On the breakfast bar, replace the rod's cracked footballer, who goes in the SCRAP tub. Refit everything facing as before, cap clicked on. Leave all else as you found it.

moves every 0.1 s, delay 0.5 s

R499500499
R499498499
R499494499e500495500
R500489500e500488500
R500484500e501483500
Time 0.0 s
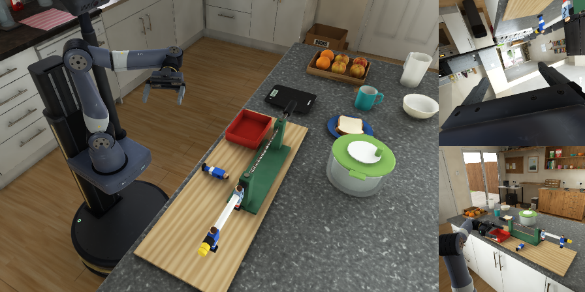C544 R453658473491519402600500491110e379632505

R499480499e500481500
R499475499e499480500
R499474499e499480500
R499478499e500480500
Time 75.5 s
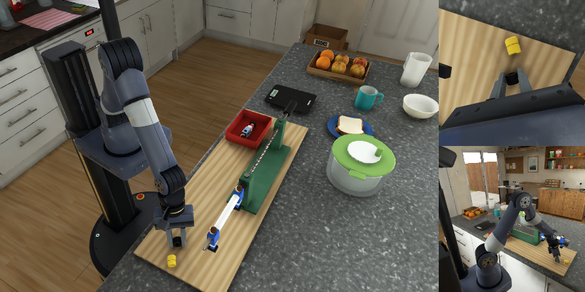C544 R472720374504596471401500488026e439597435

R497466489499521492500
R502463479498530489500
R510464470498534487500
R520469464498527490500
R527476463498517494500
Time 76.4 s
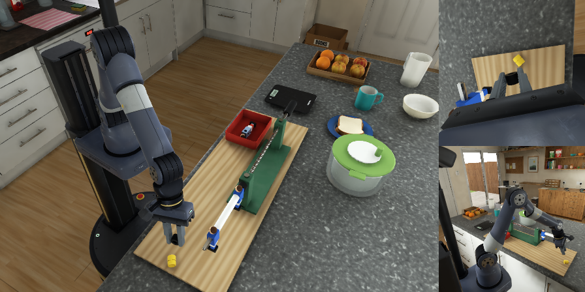C544 R477697359505593465411520541026e435593439

R508497497
hold
hold
hold
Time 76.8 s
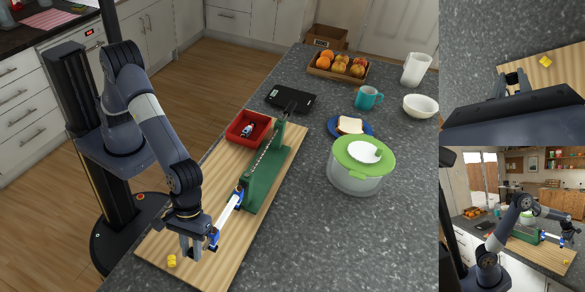C544 R489693349505593465413522545026e442600433

hold
R501500505
R503500509
R504499509499501500500
R503499507
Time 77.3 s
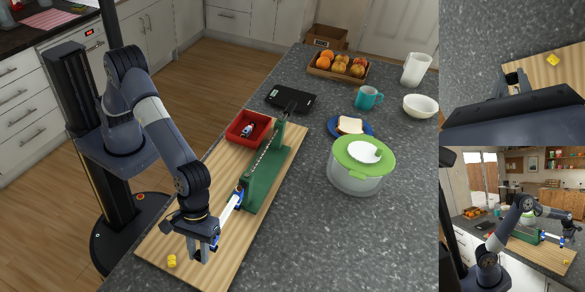C544 R491692348505593464413522545026e443601432

hold
hold
hold
hold
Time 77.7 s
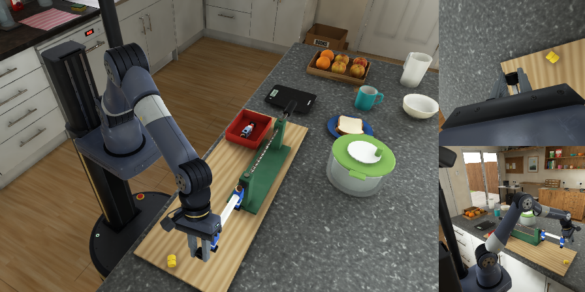C544 R492692351505593464414522545026e443600433

R502499506
R505499512
R506499514
R505500512
R504500509
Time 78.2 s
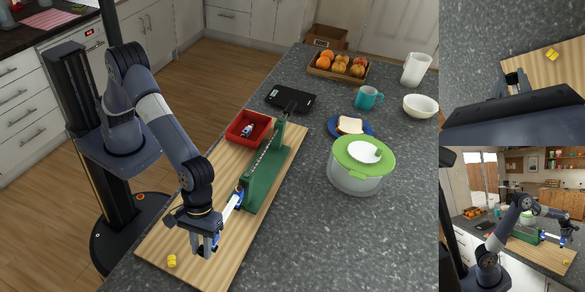C544 R492692352505593463414522545026e443600434

R503499507
R501499504
R499499502500500500518
hold
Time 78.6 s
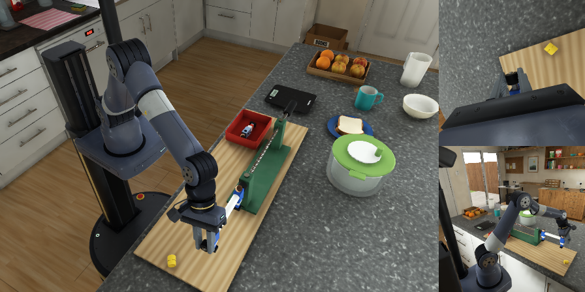C544 R495692357505593463414522545026e444598437

hold
hold
hold
hold
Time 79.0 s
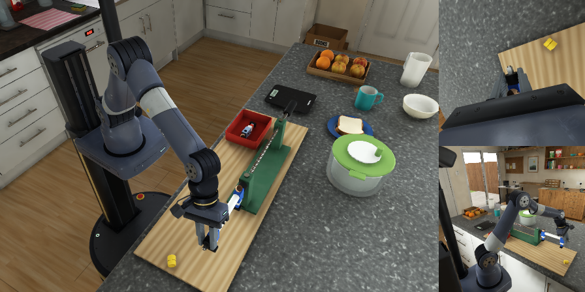C544 R496692358505593463414522545026e444598437

hold
hold
R499500500
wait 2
R499499500
hold
R499498501
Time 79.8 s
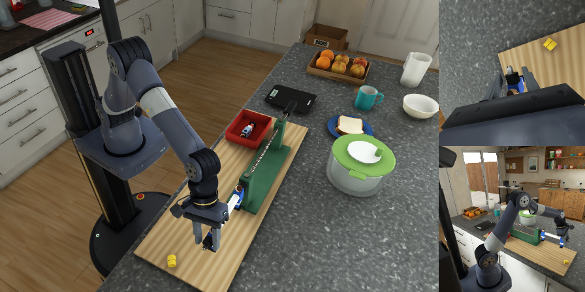C544 R496692358505593463414522545044e444598437

R499491504
R498483507500499500500
R493475510501493502500
R488471512501486505500
R480477511502477508500
R473490508503471511500
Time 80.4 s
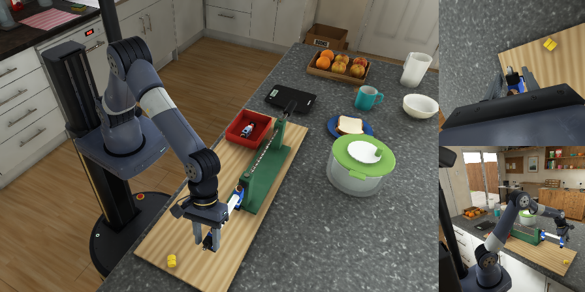C544 R496691359505593463414522545044e444597438

R468509504503469512500
R466526503502472511500
R468540500501482507500
R472547498500492503500
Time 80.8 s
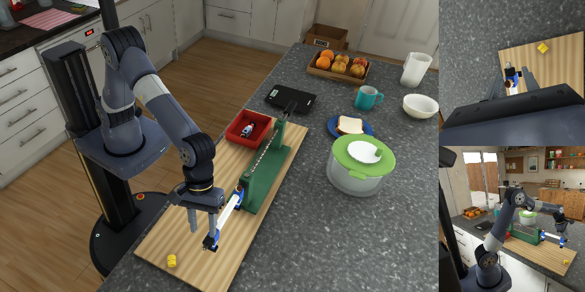C544 R491681363506594466405515527044e438592444

R478549497
R484544497
R490534497
R494523497
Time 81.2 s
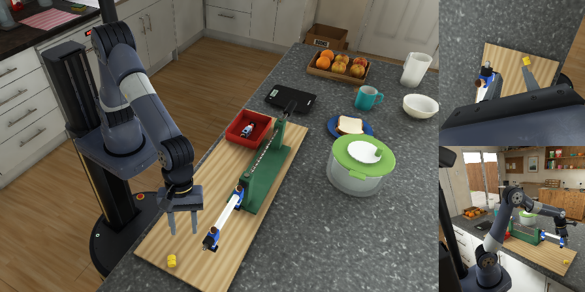C544 R477690364504595470401501489044e434591442

R497511499
hold
R500499501
hold
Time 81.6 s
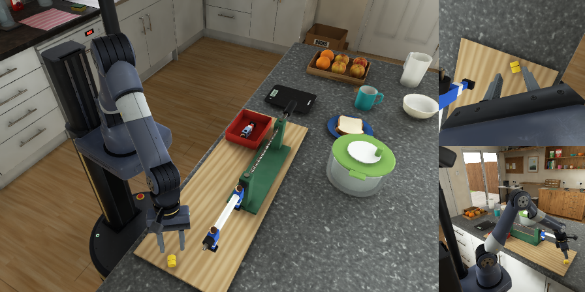C544 R470709362504595471401500487044e435596434

hold
hold
R499506498
R499512496
R499515495
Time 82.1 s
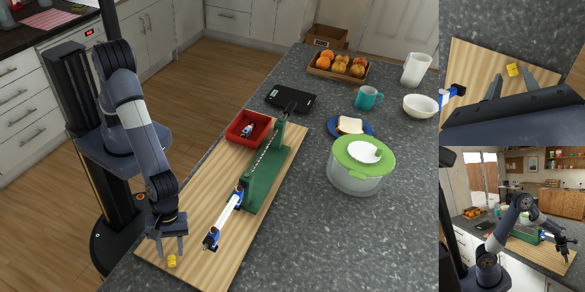C544 R469712362504595470401500487044e436597433

R500513495
R499511497
R499508498
hold
hold
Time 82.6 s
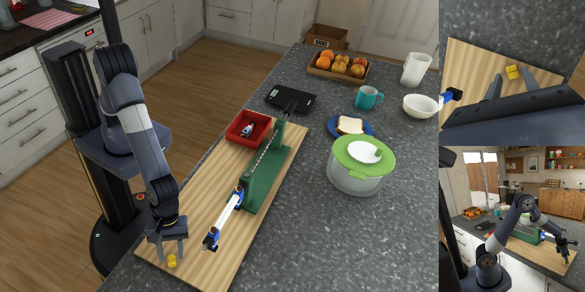C544 R469717360504595471401500487044e437600430

R500499500500500500460
R500499501500500500460
R499499501500500500460
R499499500500500500466
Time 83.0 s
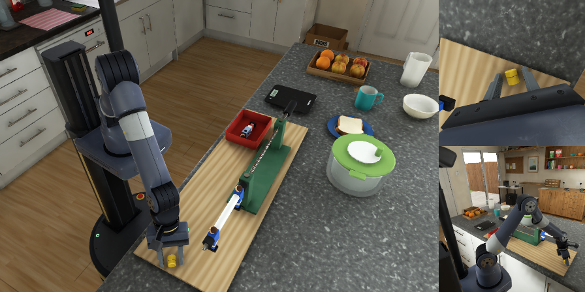C544 R469721359504595471401500487044e438602427

hold
hold
hold
hold
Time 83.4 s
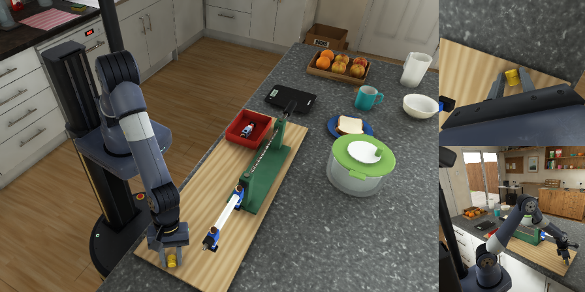C544 R469720359504595471401500487025e438602427

R500491500500501499500
R502482499500505498500
R507472495499515494500
R514466491498524491500
R521462486498532488500
R527463481498535487500
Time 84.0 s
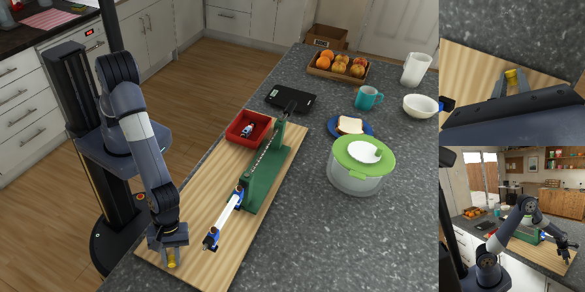C544 R469718359504595471401501489023e438602428

R530467481498526490500
R530472484499514494500
R524480490499506498500
R517488496
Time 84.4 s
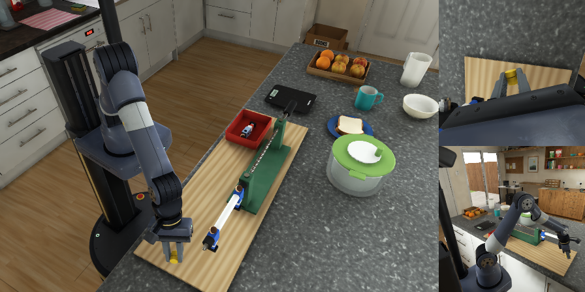C544 R475705355505594467403513521023e437598432

R509494500
R503498501500499499500
hold
hold
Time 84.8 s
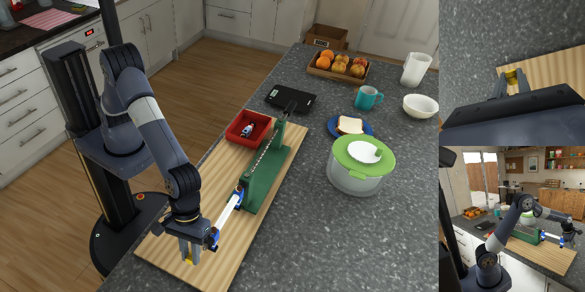C544 R489693348505593464414522545023e442600432

R500499504
R502499508
R503499509
R503499507
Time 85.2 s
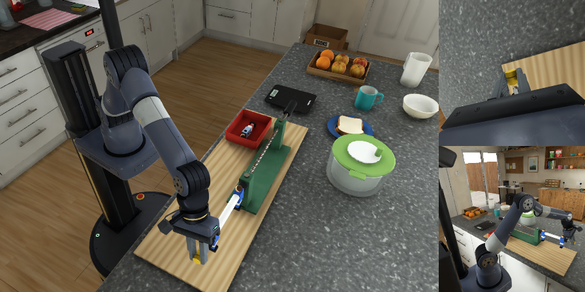C544 R491692348506593464414523545023e443601432

hold
R500499503500500500500
hold
hold
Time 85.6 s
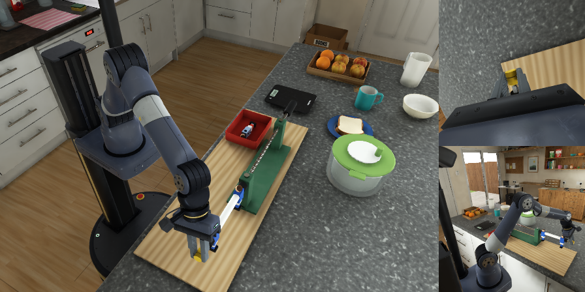C544 R492692350506593464413523545023e443600433

R504499510
R508499517
R504499510
R500499503
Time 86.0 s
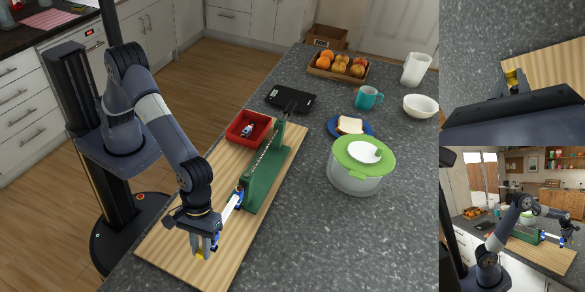C544 R492692351506593464414523545023e443600434

R498499499501500500500
R497499498
R498499498
hold
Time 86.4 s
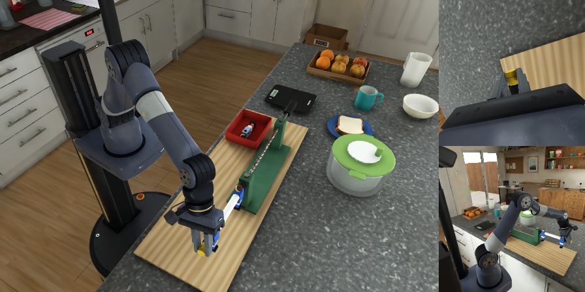C544 R493692353505593463414523545023e443599435

hold
R499499500
hold
hold
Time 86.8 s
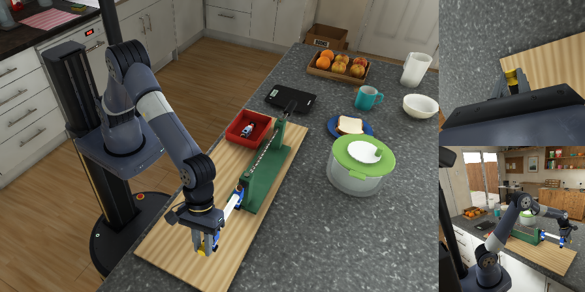C544 R493692353505593464414522545023e444599435

hold
R499499500500500500500
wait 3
R499499500500500500527
hold
hold
R499500501
hold
hold
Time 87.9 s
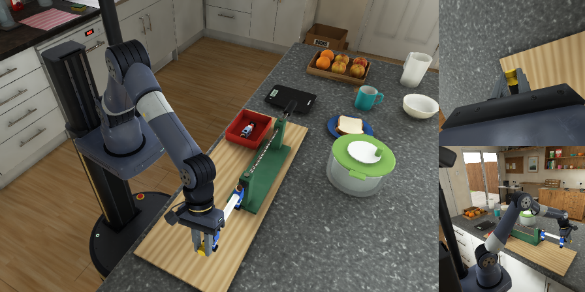C544 R493692353505593464414522546024e444599435

R499498501
R498491502
R497482504
R497472507
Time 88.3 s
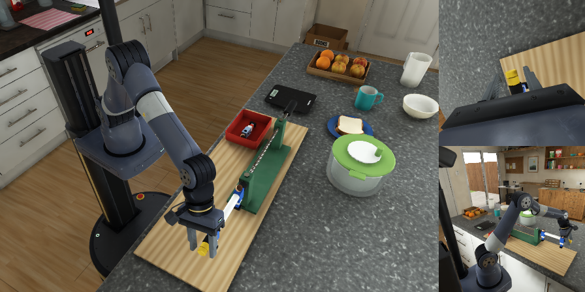C544 R493692353505593464414522546050e444599435

R497466511
R497463513
R497464513
R498467511
R498473509
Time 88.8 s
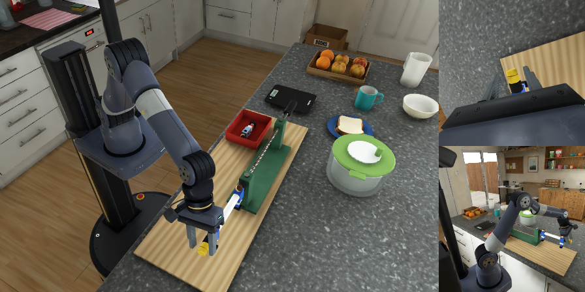C544 R493687354505593464414522546050e442596438

R499479507
R499486504
R499494502
hold
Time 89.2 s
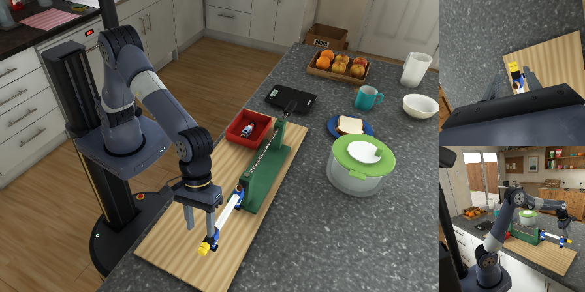C544 R492672359505593464414522545050e437591445

hold
hold
hold
hold
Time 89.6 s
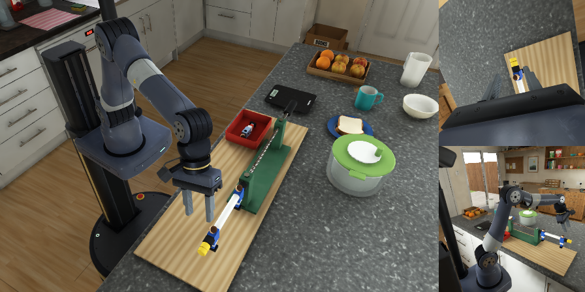C544 R491664362505593464414522545050e436590447

hold
hold
hold
hold
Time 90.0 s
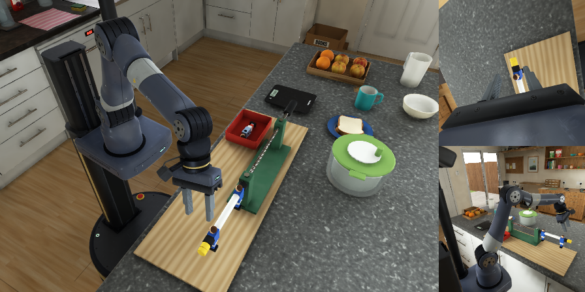C544 R491664362505593464414522545050e436590447

hold
hold
hold
hold
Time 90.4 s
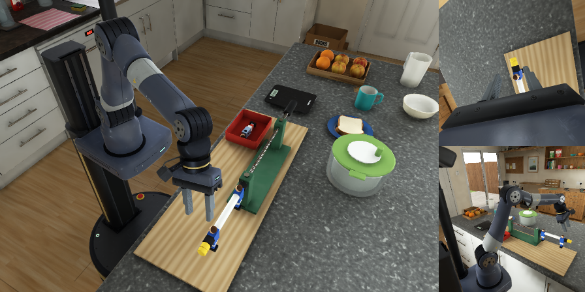C544 R491664362505593464414522545050e436590447

done
